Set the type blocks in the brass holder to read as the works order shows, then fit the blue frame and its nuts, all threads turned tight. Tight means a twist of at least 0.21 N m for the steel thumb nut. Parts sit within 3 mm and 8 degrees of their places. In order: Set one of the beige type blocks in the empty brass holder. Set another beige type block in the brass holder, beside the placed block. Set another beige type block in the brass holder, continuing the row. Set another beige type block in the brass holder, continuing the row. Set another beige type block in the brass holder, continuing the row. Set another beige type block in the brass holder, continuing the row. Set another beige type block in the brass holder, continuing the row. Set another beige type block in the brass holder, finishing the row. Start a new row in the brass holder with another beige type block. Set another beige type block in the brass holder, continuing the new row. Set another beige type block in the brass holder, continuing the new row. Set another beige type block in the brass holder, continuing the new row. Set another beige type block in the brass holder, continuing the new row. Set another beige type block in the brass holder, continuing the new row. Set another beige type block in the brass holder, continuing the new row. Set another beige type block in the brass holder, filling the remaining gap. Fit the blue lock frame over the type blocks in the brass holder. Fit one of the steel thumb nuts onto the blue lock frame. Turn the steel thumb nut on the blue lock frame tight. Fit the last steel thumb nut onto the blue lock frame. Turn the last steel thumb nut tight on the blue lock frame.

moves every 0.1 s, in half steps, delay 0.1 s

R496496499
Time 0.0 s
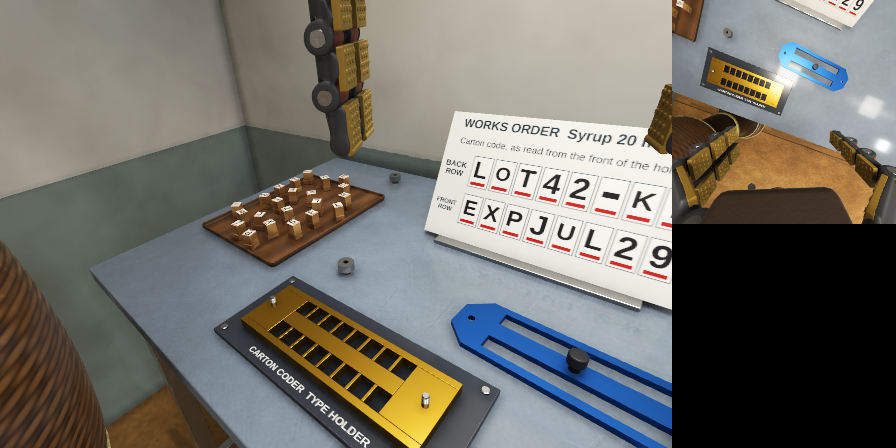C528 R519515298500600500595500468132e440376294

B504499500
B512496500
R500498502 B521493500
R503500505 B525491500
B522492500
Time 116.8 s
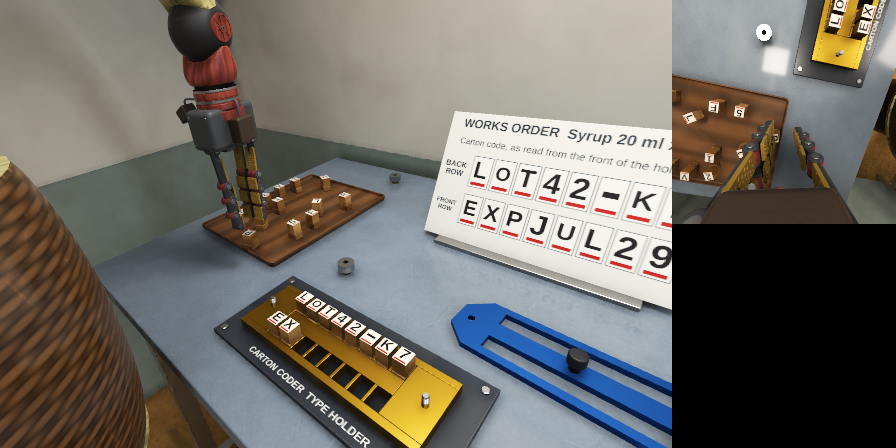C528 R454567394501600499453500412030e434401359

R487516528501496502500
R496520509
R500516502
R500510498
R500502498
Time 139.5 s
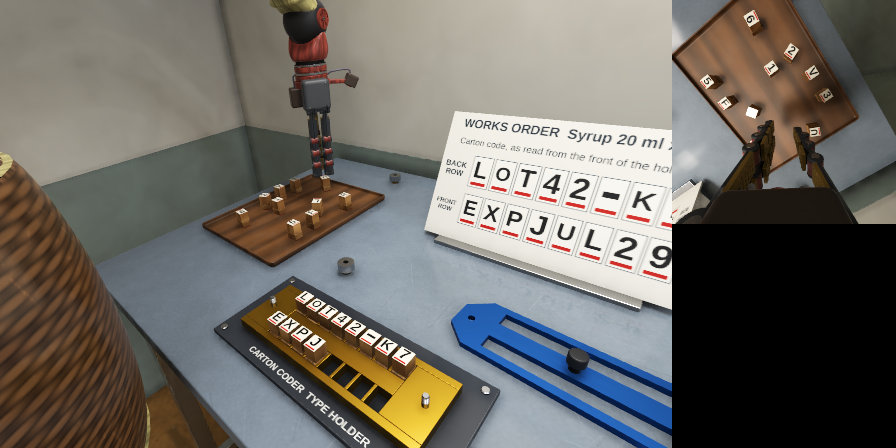C528 R484567448500600499472501596030e446425382

R499510549502486500500
R501514523
R501518506504498499500
R500514500
R499506498
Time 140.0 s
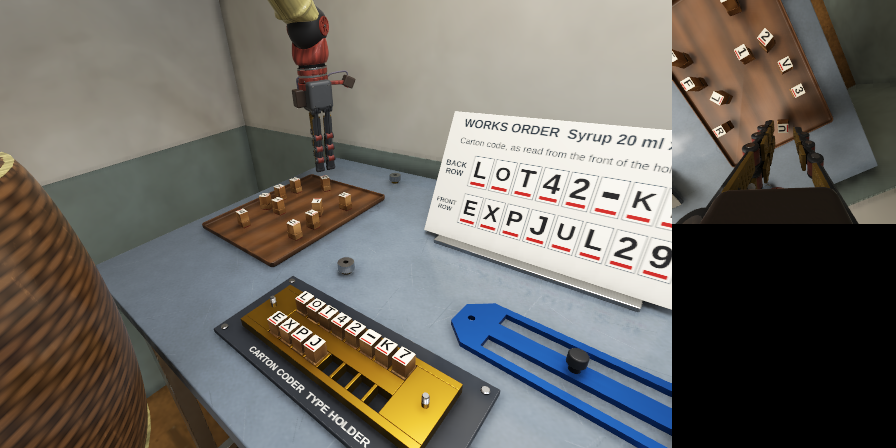C528 R484570461500600499462501592030e445435389

R500500498500500500500
hold
hold
R499496498
hold
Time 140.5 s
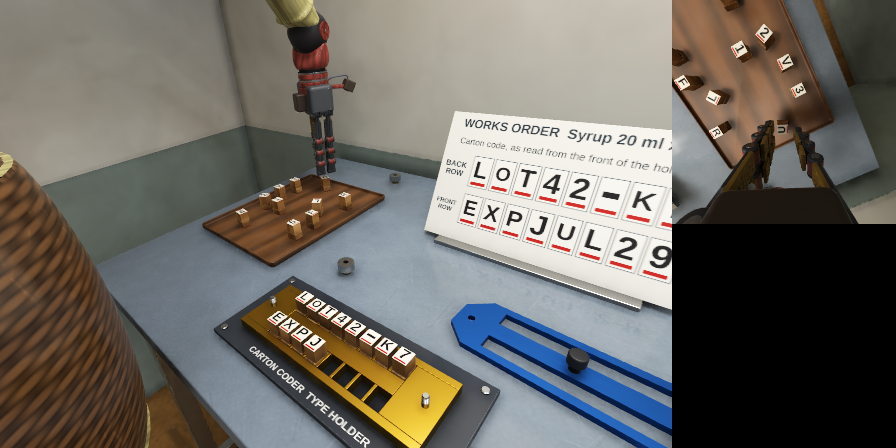C528 R484573461500600500462500592030e446436389

hold
hold
R499496496
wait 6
R499498498
R499504498
R501514496500502500500
R501522496
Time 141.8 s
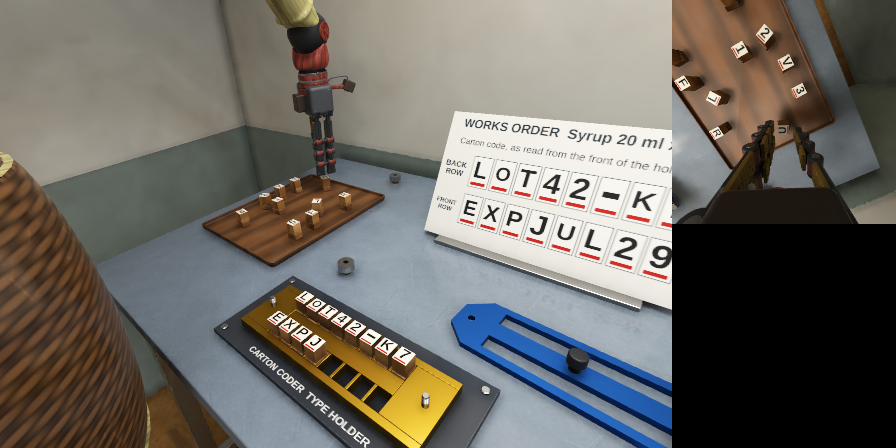C528 R484573461500600500462500592030e446436389

R500522498
R499518498500500500486
R499510498
R499504498502500500481
R499500498
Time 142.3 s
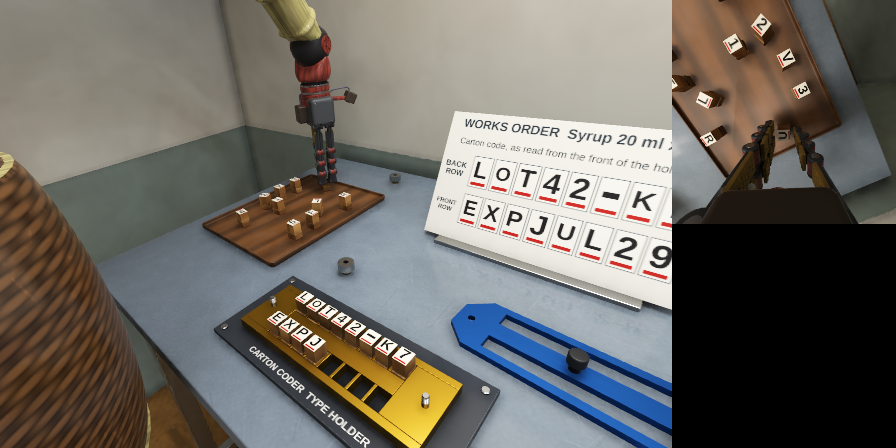C528 R484579461500600500462500593030e447440390

hold
hold
hold
hold
hold
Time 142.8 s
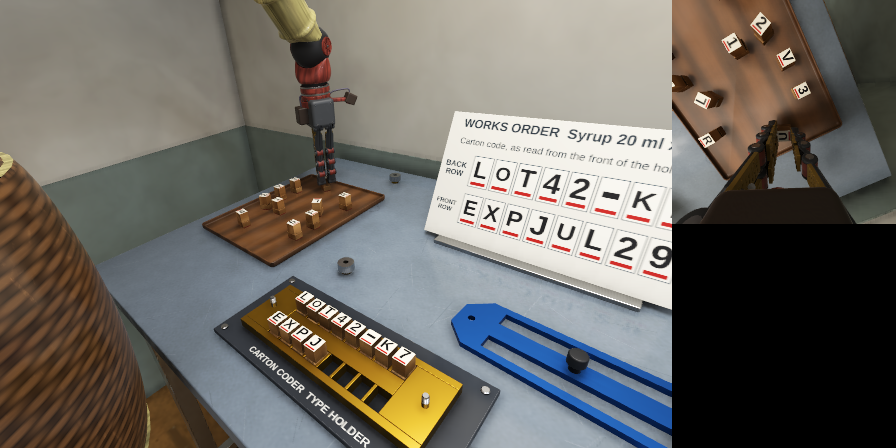C528 R484579461499600500462499593019e447441390

hold
hold
R499490498
R499482498
R500464498
R499448496500502500500
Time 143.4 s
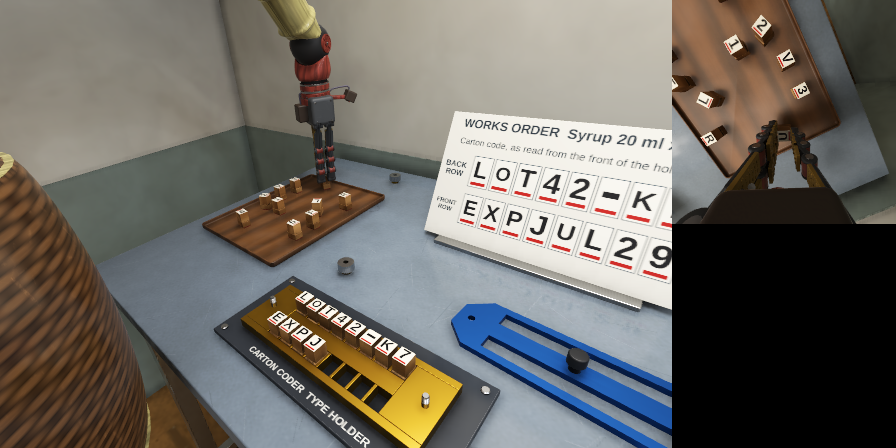C528 R484577461499600500462499593019e446439390

R499438485500510500500
R500444471498524500500
R503458451498542500500
R504474431500560500500
R504488413500576500500
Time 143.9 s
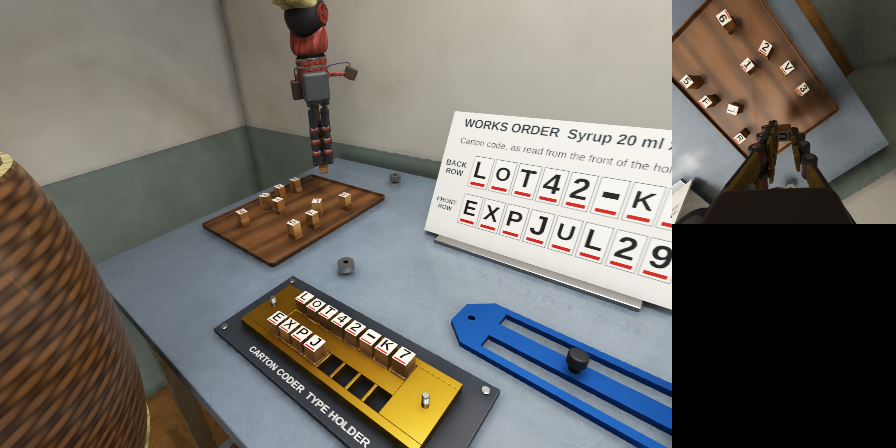C528 R485565453500600501486500599019e445427384

R505494400498588500500
R504496396498592501500
R503496398498592501500
R503498398498592500500
R505498399498592500500
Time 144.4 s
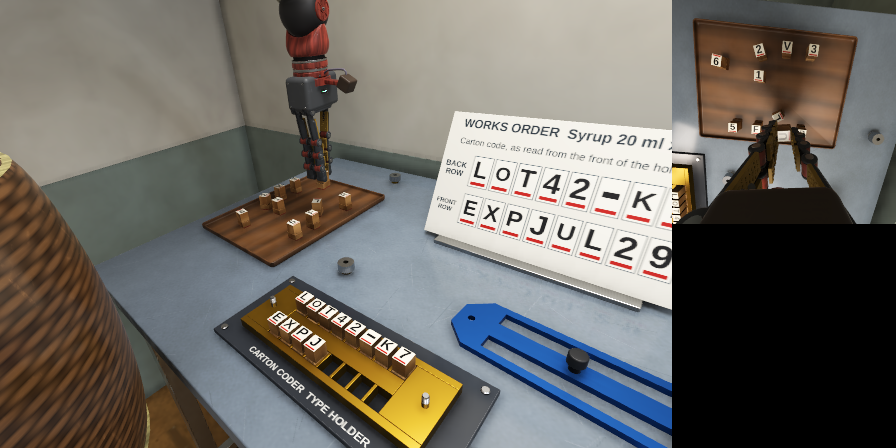C528 R486564427500600501564499577019e447415372

R505496399498592500500
R503496398498592500500
R503496398498592500500
R504498396498592501500
R503496398498592501500
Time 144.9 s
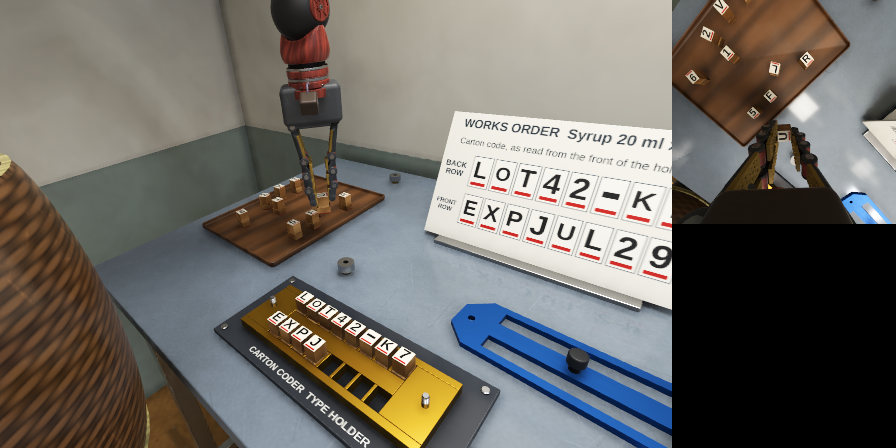C528 R488564399500600501600500501019e449406358

R503498398498592500500
R505496399498592500500
R503498398498592500500
R503496398498592500500
R501498398498592500500
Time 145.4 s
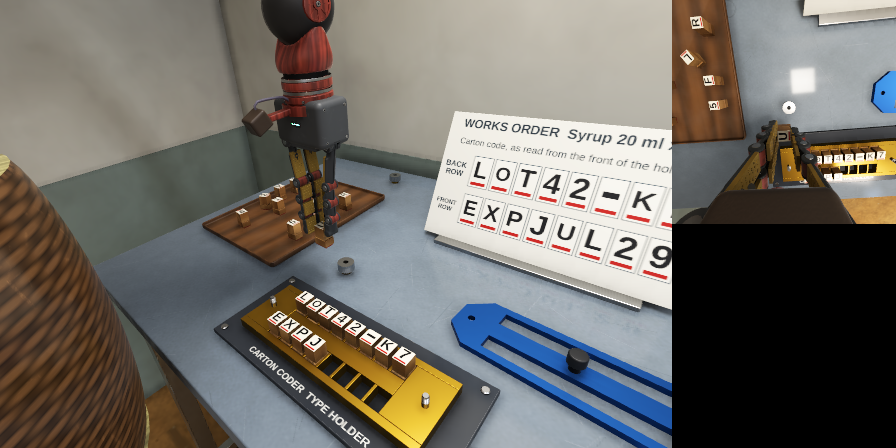C528 R489564374500600501571501430019e453401344

R503496398498592500500
R503496398498592500500
R503498400498592500500
R505498400498590500500
R503500406498584500500
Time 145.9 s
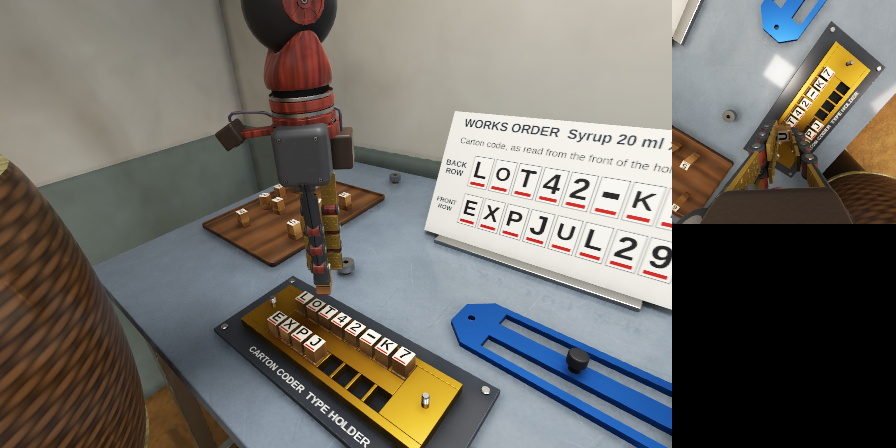C528 R490564343500600501483501401019e456398328

R503502417498576500500
R500512436498558501500
R500522457498538501500
R501528478498520500500
R500530492499508498500
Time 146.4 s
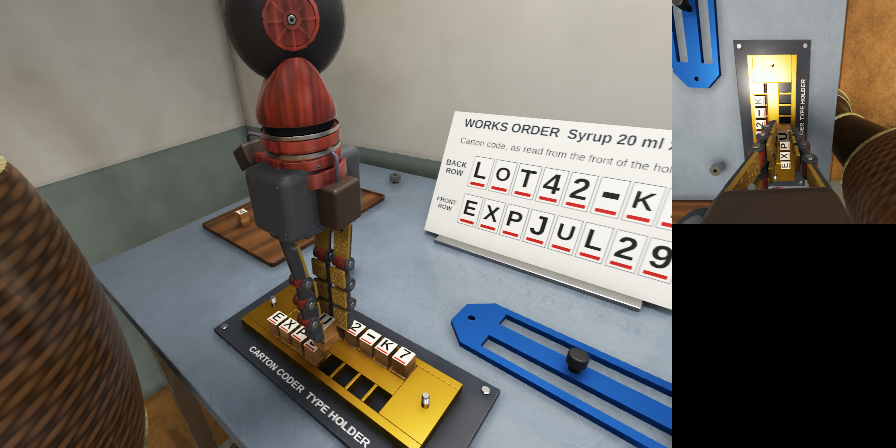C528 R491568326499600501434500425019e460399317

R499524498
R498516500
hold
R497500497500500500500
hold
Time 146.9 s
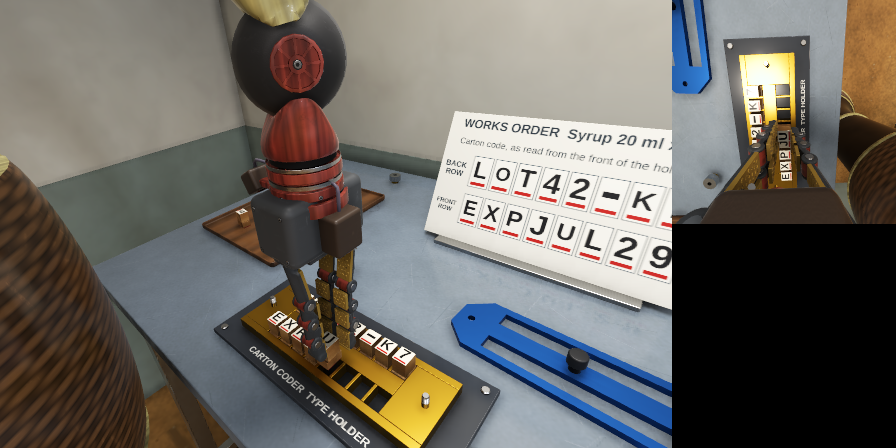C528 R491574325500600500433500426019e464404318

hold
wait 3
R498498501
hold
hold
hold
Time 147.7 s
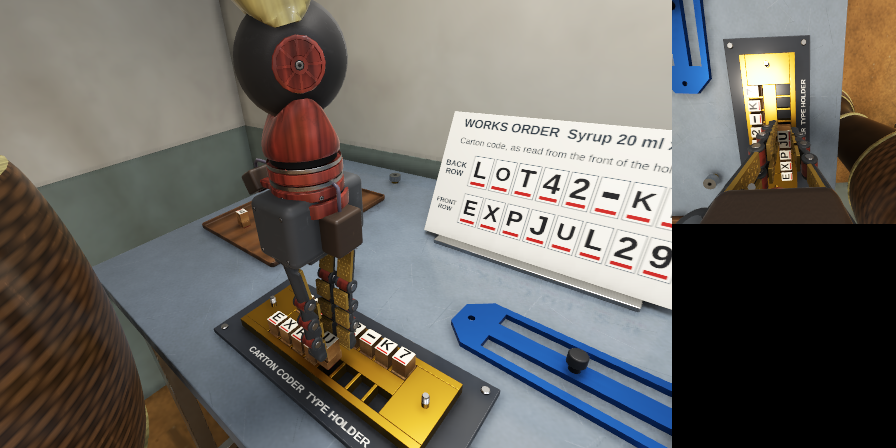C528 R491574326500600500433500426019e464404318

hold
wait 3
R497500497
R497504497
R497508497
R499508498
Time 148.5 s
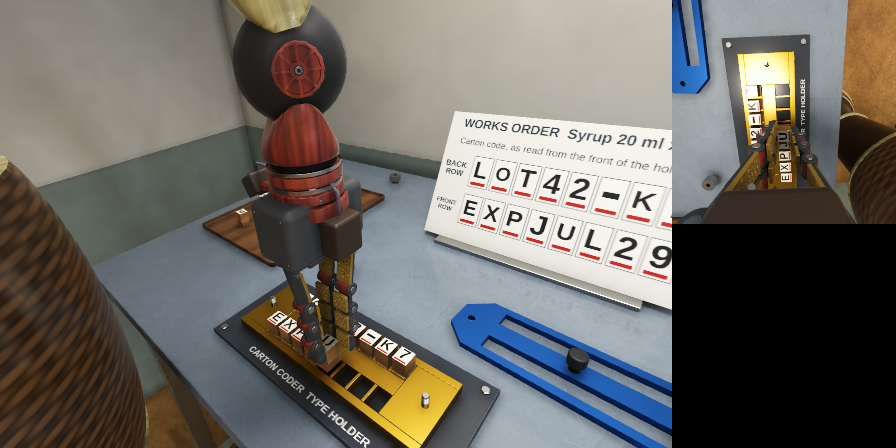C528 R491575325500600500433500426019e464405318

R499506498
R496506499
R496508499
R496508499
R498506500
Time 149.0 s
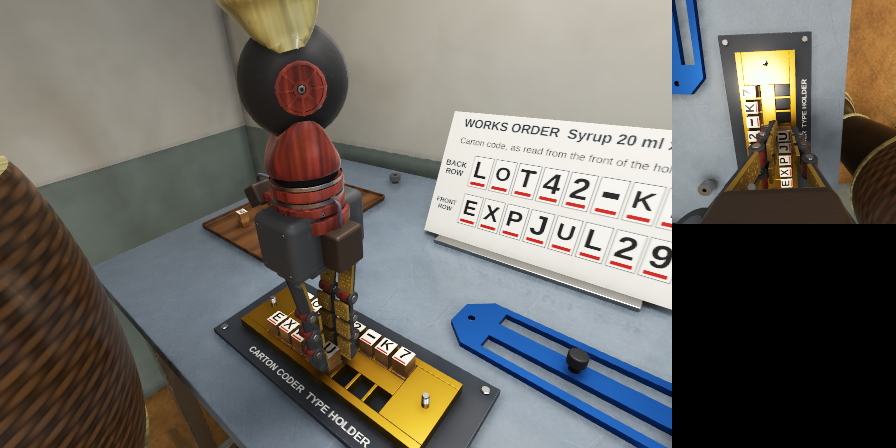C528 R491578325500600500433500426019e466407319

R498504500
hold
hold
R497498497500500500511
hold
hold
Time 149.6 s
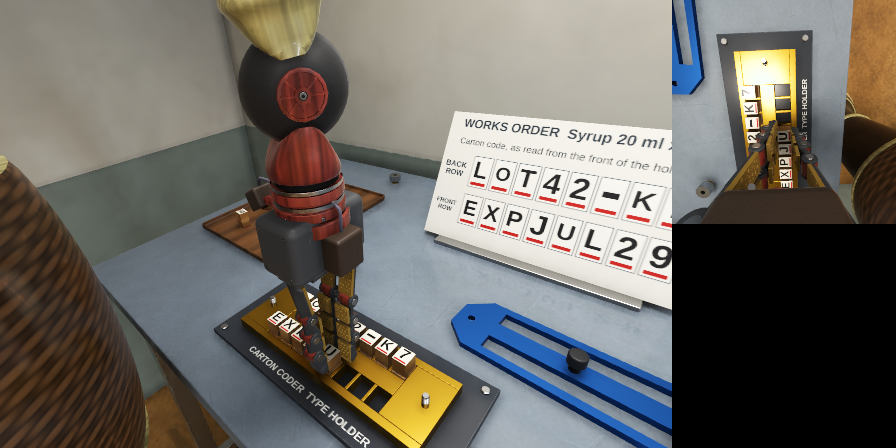C528 R491579325500600500433500426019e467408319

hold
R498496500
R498494500
R498486500
R498474501
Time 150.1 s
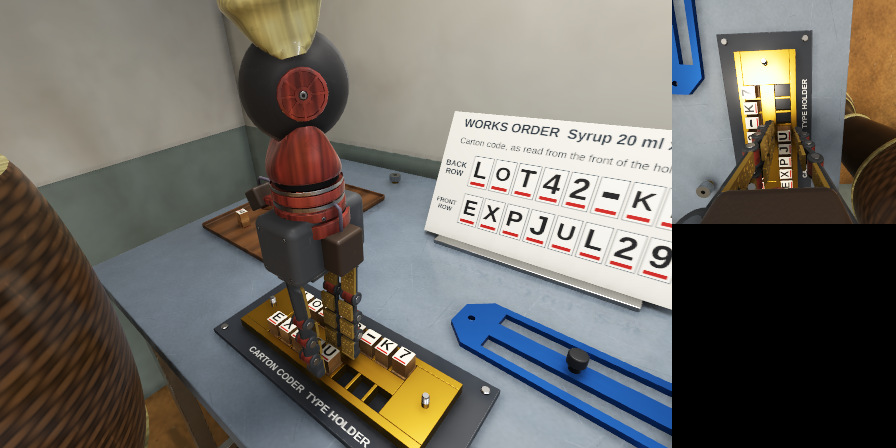C528 R491579325500600500433500426030e467408319

R496460516500498500500
R495450532500494500500
R492456560500490500500
R488470588500486500500
R487484610500484500500
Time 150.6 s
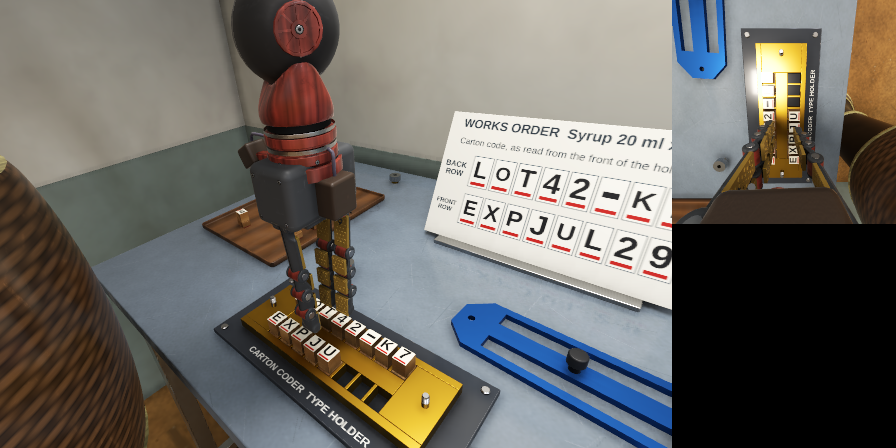C528 R490569335500600500437500422030e460400322

R488492624502480500500
R484498630502480500500
R484498632502480500500
R484496632504480501500
R484498632504478501500
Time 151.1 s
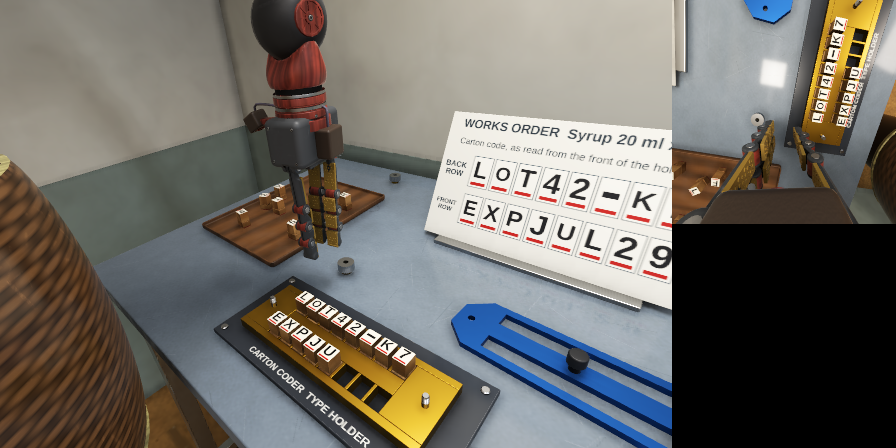C528 R487567370500600499452499412030e454402342

R486498632502478500500
R486498632502480500500
R486498632504480501500
R484498630504480501500
R485496620502480500500
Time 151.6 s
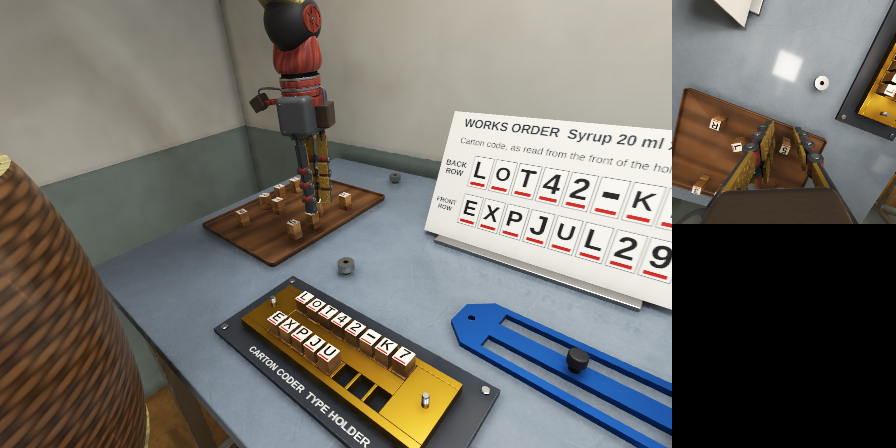C528 R484567406500600499470499405030e449408361

R486498606502482500500
R490504578502488500500
R494512552502492500500
R498516526
R499520506
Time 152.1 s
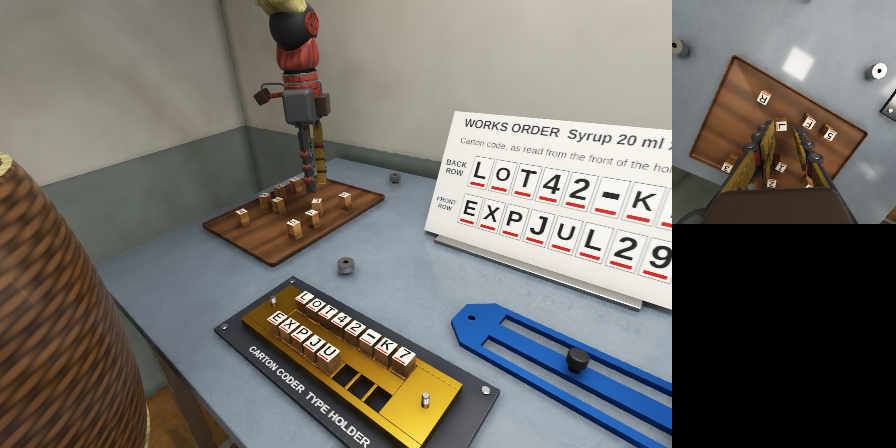C528 R481569428500600499482499402030e446416373

R498514500
R499506498
hold
hold
hold
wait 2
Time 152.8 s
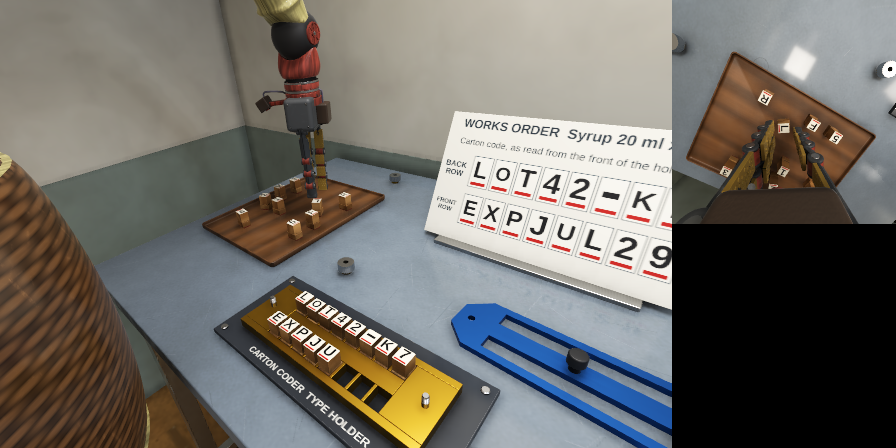C528 R481572429500600500482500402030e447419375

hold
R499502498
R500506498
R500514498
R500520500
R498522500
R500518500502498499486
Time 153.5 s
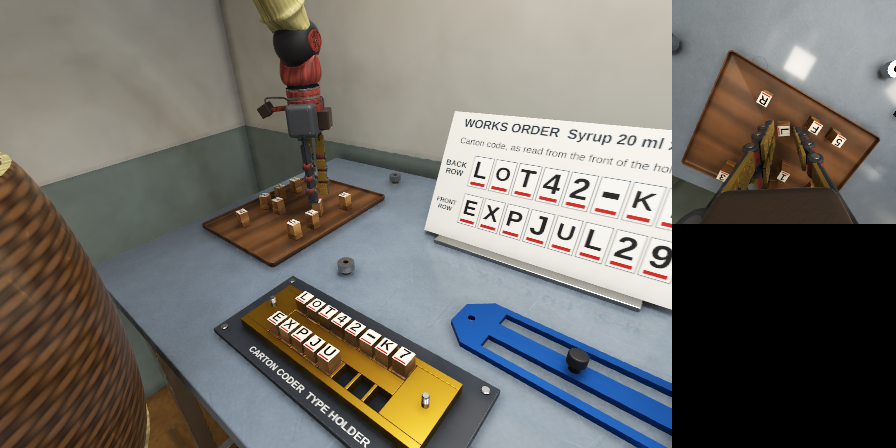C528 R482576429500600499482499402030e447422376

R499512498
R499506496500500500481
R499498498
hold
hold
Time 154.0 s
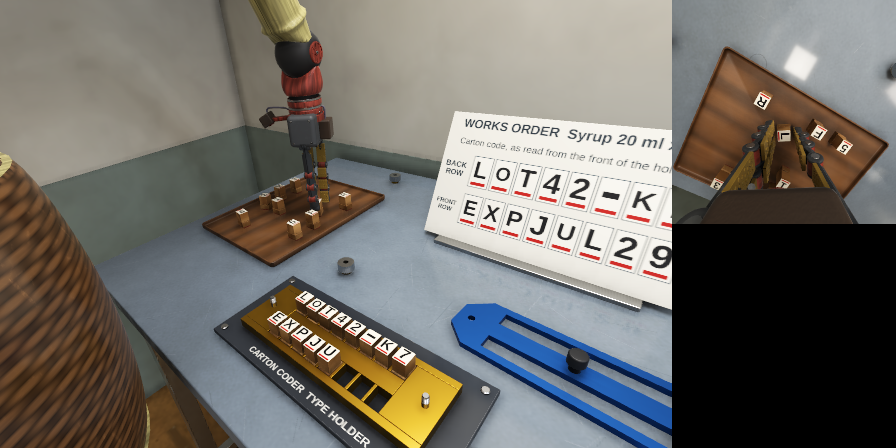C528 R482580429500600500482500402028e448425377

hold
hold
hold
hold
hold
R498490500
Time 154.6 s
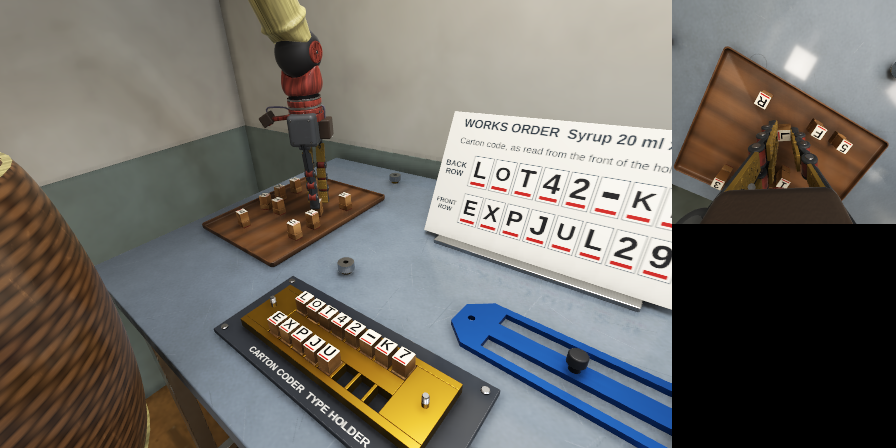C528 R482580429500600500482500402019e448424377

R499482498
R499466498
R499450494500498500500
R502440484500490500500
R502444466500478500500
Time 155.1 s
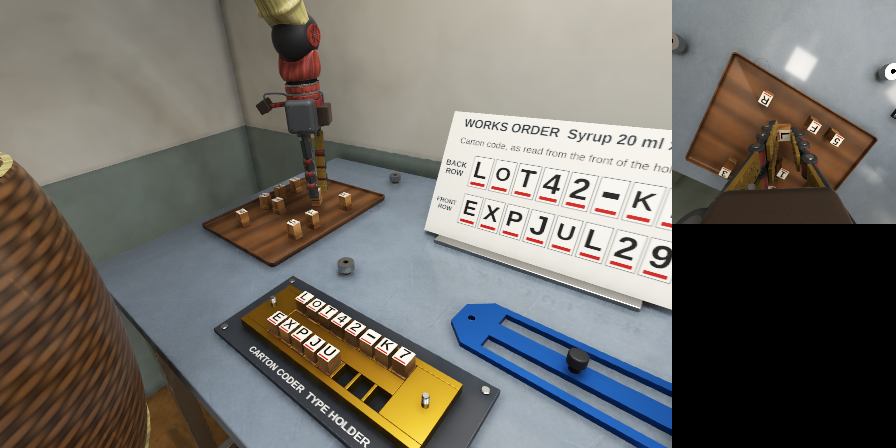C528 R482571428500600500484501401019e447419375

R506458438500458500500
R510474412500440502500
R514488388498426501500
R517496375498414500500
R516498368500408500500
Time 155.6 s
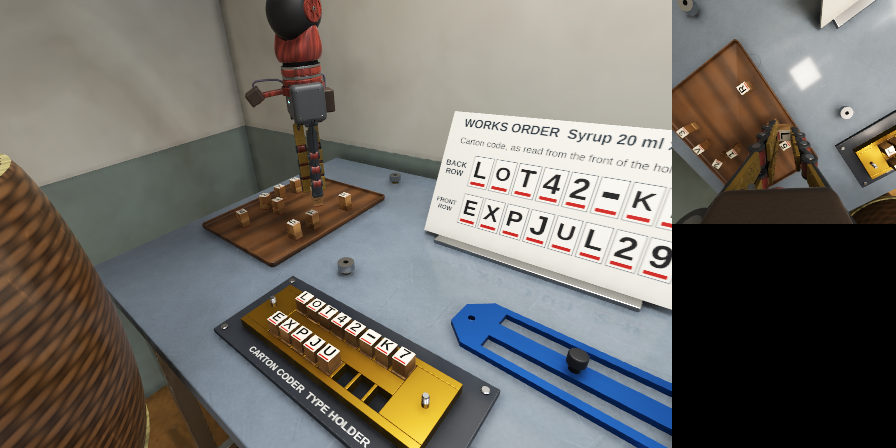C528 R485564406500600501535501406019e447408363

R516498368498408500500
R514498368498408500500
R514498368498408500500
R514498368499408498500
R516496368499406498500e516488432
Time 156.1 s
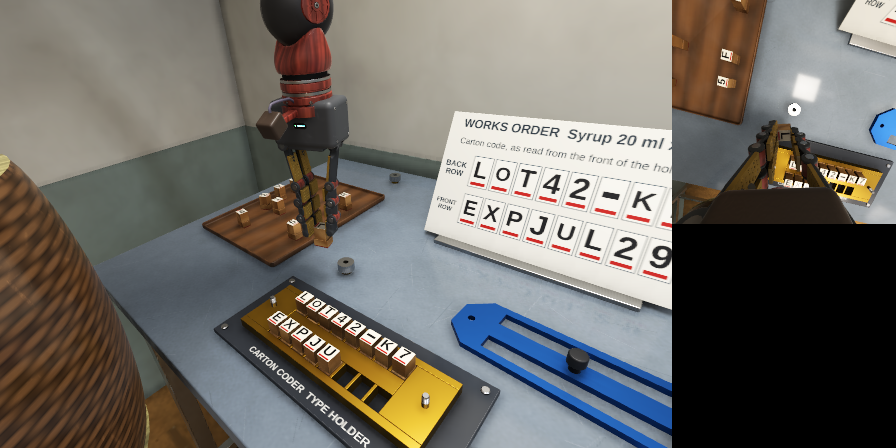C528 R489564370500600501594501466019e453401344

R516496370498408500500e516492432
R515498372498412500500e518494432
R514498376499414498500e517494434
R513500382499416498500e516498438
R510508402496430499500e520506451
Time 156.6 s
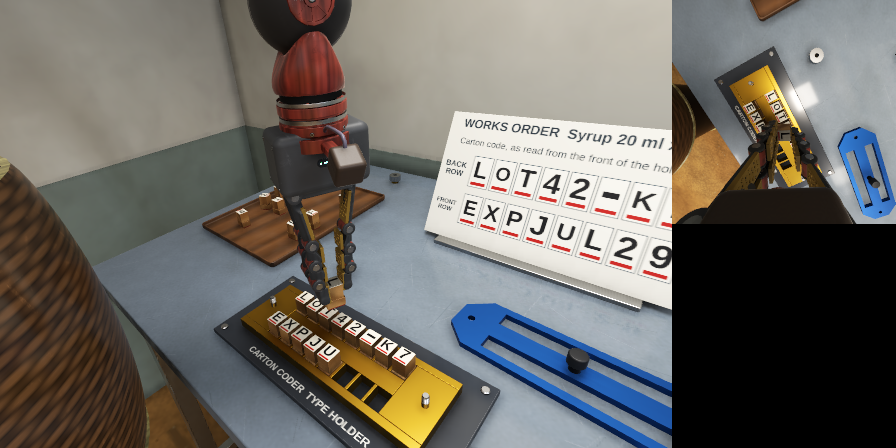C528 R494564336500600502588499547019e457398324

R508518428496448499500
R506526458498468500500
R503530480498484500500
R500528492
R499520498
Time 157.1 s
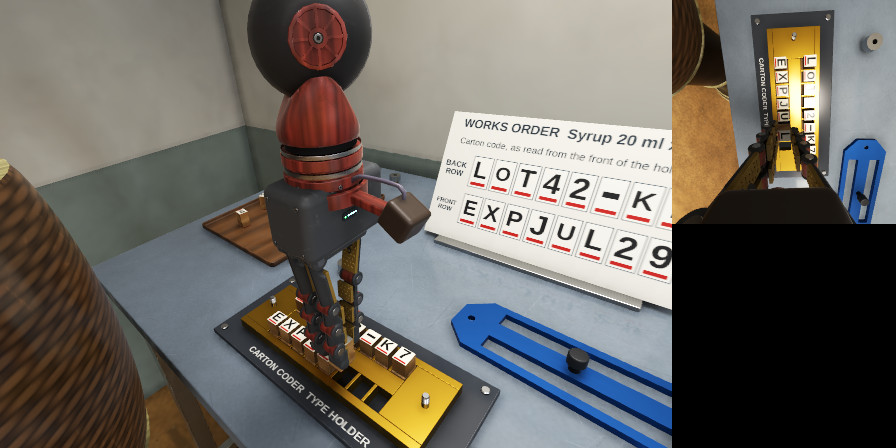C528 R495571322499600500567500574019e463402315

R496512499500500498500
hold
R499498498
hold
hold
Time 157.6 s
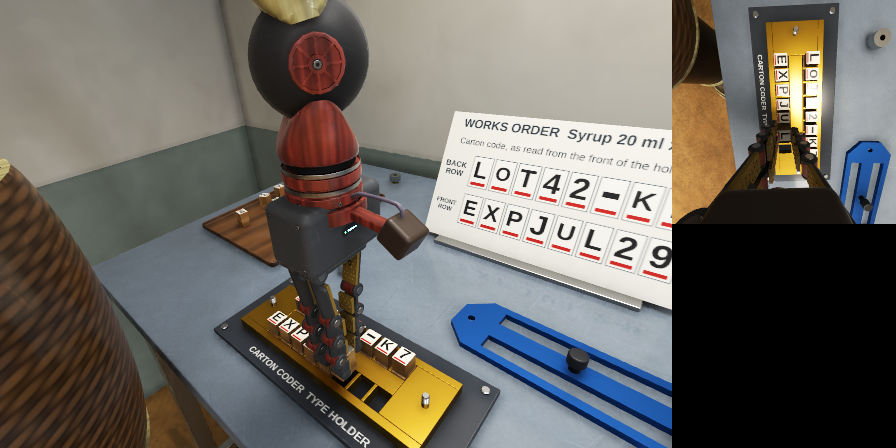C528 R495574321500600500567500574019e465405315

R498498500
hold
hold
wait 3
R497502497
R497506497
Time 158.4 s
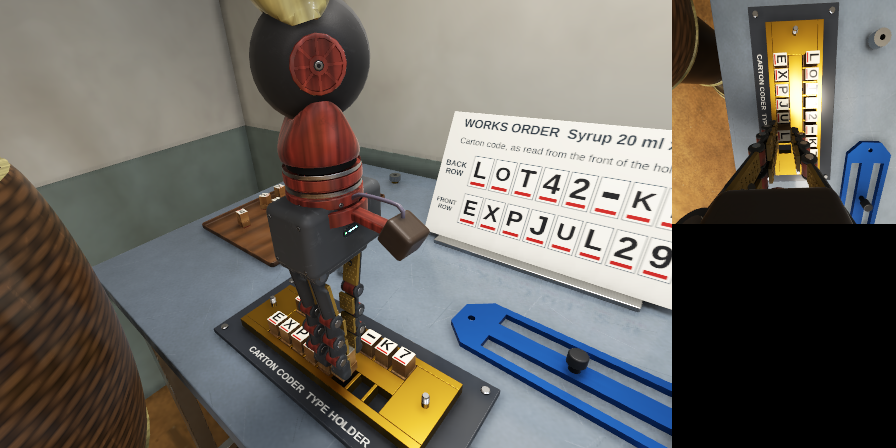C528 R495574322500600500567500574019e465405315

R496508499
R498506500
R498506500
R499506498
R499506498
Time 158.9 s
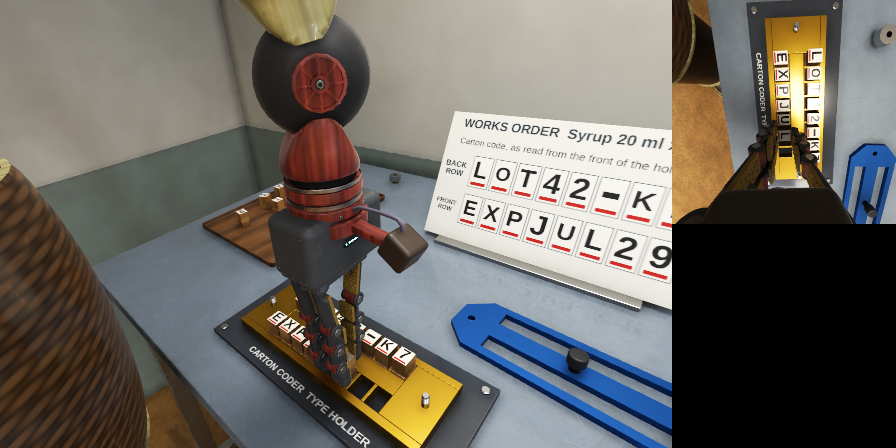C528 R495577322500600500567500574019e466407315

R498506500
R498508500
R498506500
hold
hold
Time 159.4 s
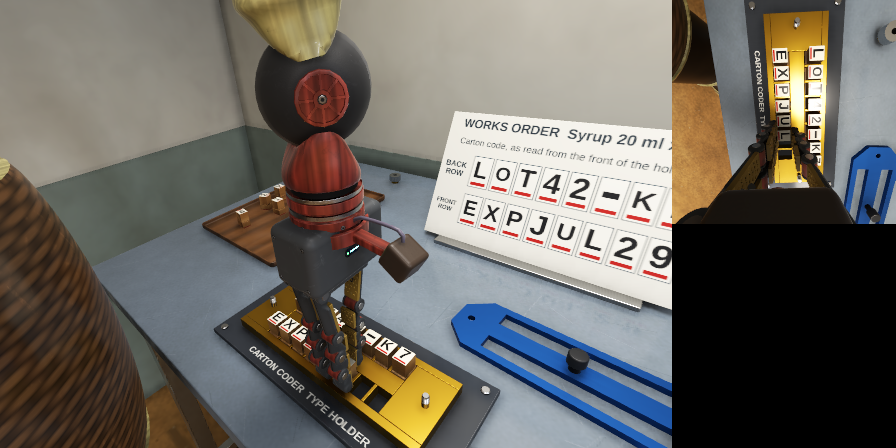C528 R495579322500600500567500574019e468409316

R496500499500500500511
R496498499
hold
hold
hold
R499494498
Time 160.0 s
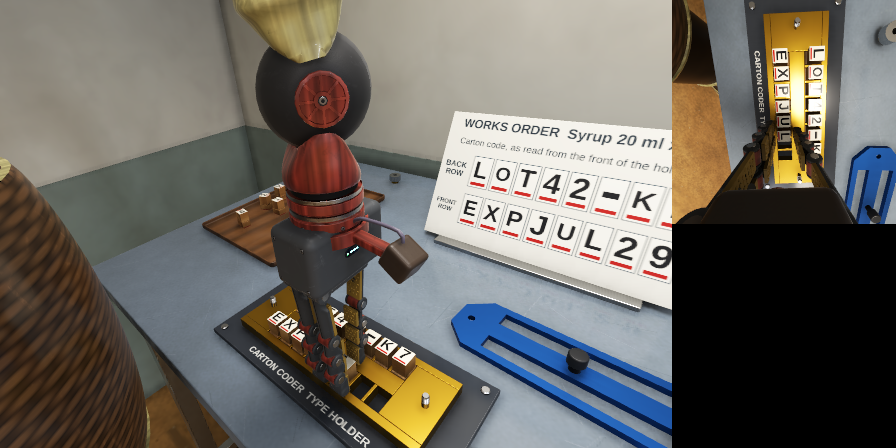C528 R495579322500600500567500574030e468409316

R499486498
R496474501
R491460514500504500500
R486450532500508500500
R477456556500516500500
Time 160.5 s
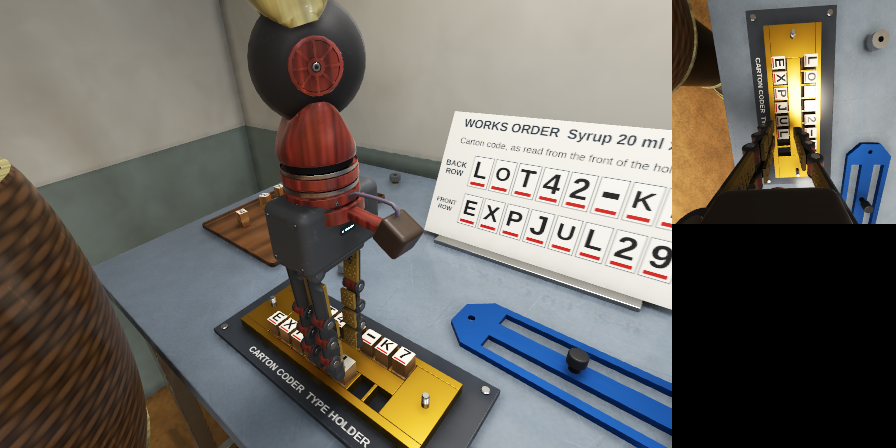C528 R494573324500600500569500573030e465405316

R467470581500524500500
R460484604500532500500
R456492617502536500500
R453498623502536500500
R451498622502536500500
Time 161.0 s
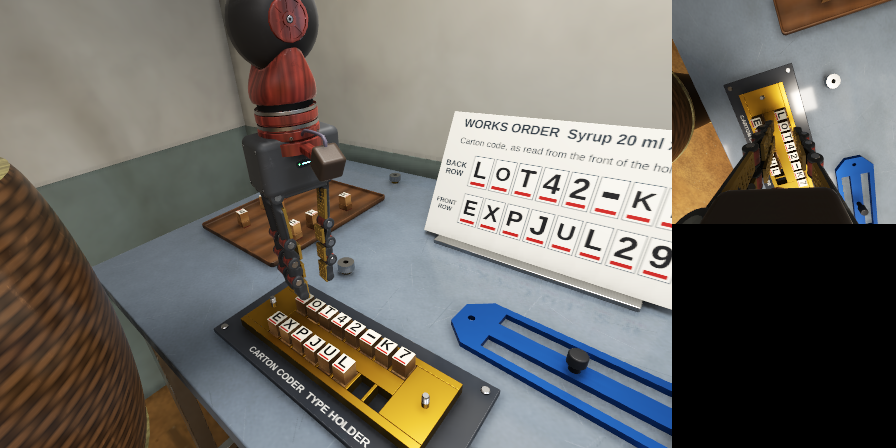C528 R485567350501600499585500552030e455400331

R451498622502538500500
R451498624502538500500
R451498624504538501500
R451496624503536503500
R451498624503536503500
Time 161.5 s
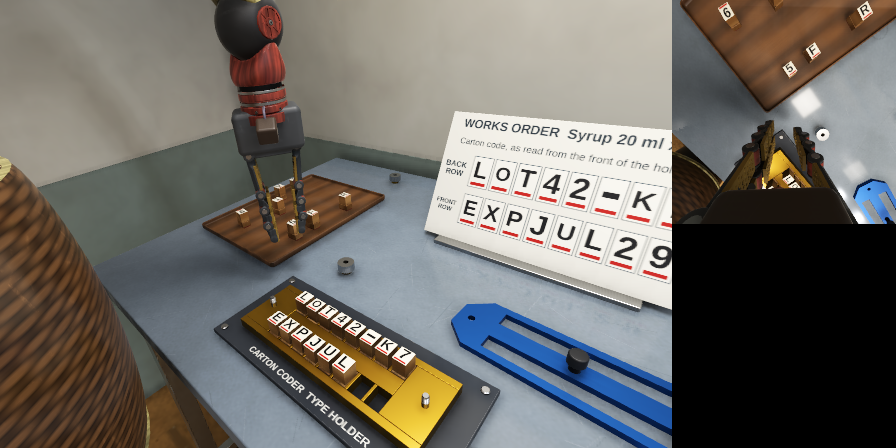C528 R472567384501600499598499520030e445402351

R453498625502538500500
R453498625502538500500
R453498625502538500500
R453498623504536501500
R454498619504534501500
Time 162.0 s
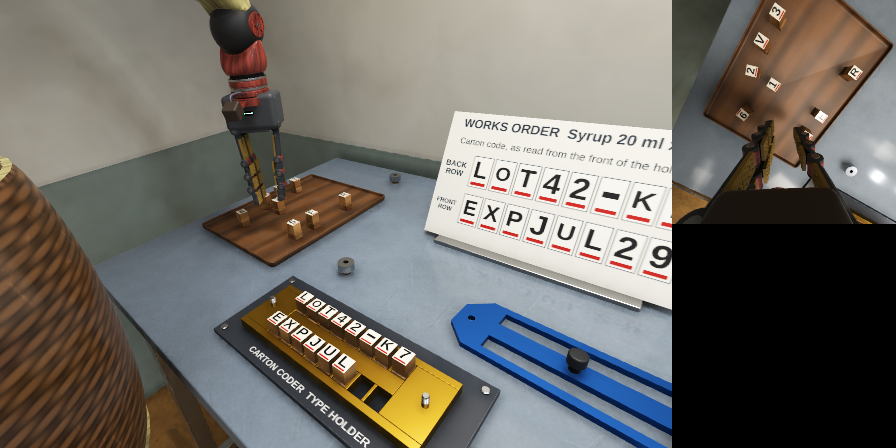C528 R460567418501600499599499485030e435408368

R460498602502532500500
R468500583502526500500
R481508555503518503500
R491516529503510503500
R498520510502504500500
